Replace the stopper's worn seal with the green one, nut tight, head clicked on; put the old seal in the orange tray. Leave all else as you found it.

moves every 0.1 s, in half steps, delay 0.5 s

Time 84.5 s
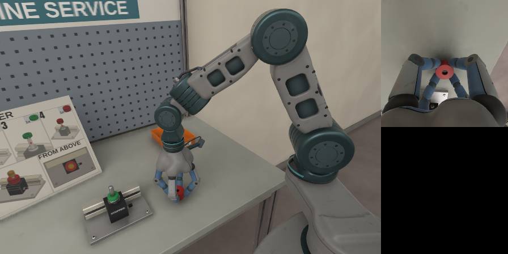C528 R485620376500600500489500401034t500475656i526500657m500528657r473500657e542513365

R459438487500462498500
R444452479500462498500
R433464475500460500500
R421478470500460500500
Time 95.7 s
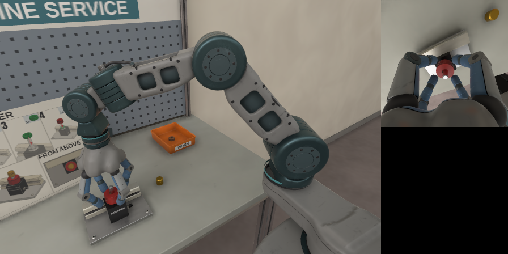C528 R442607359500600500577500436046t500469658i533500658m500534657r467500657e512522357

R500500500500608500500t500531482i456500472m500460474r540500473
R500498498500608500500t500531482i456500471m500459473r540500472
R500498498500608500500t500531482i455500469m500458472r541500471
R500498498500606500500t500532481i454500467m500457470r543500469
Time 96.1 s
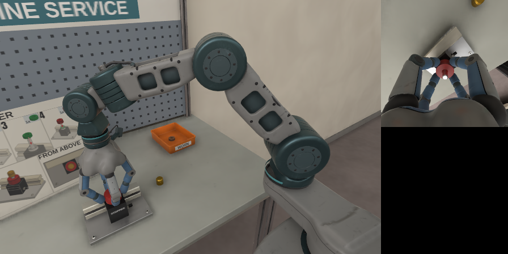C528 R442607359500600500539500408037t500472658i530500658m500529657r474500658e512522357

R500498498500606500500i453500467
R501498496500608500500
R499498496500608500500r543500468
R499498496500606502500e502500500
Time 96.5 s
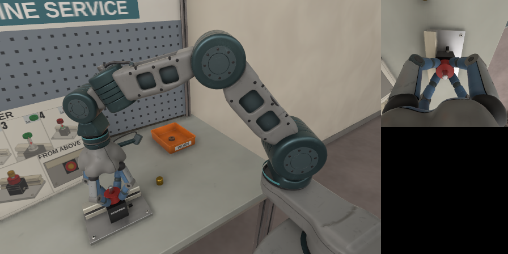C528 R442607360500600500462500408034t500474657i528500658m500527657r475500657e511521356

R499498496500606502500
R499498496500608500500
R496498497500608500500
R496498497500606502500
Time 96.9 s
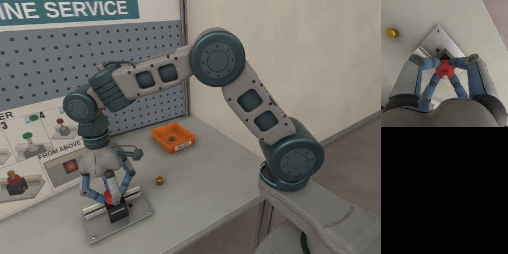C528 R443607360500600500407501462034t500474657i528500658m500527657r475500657e511520356

R496498497500606502500
R496498497500608500500
R496498497500608500500
R494498497500608502500
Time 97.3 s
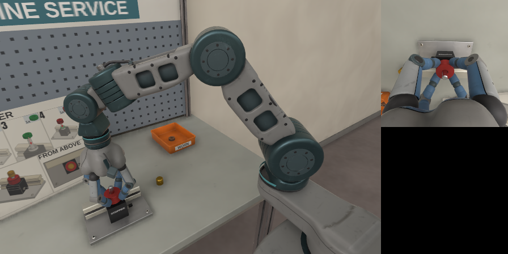C528 R443607360501600500408500540034t500474657i528500657m500527657r475500657e511519356

R494498499500606502500
R496498499500606500500e498500500
R496498499500608500500
R496498499500608500500
